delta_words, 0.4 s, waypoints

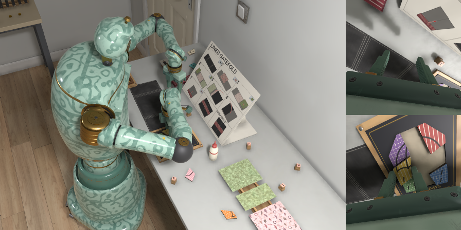R -6 1236 1076, -2 100 0, 31 1 -95, 36. L 16 1186 1308, -1 100 -1, 70 0 -72, 60. Base. Camera 1270, 1 73 69, 100 -1 0

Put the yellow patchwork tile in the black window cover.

R down 2 near 2 tipaway 0 close 4 L right 0 cw 1 B500501499
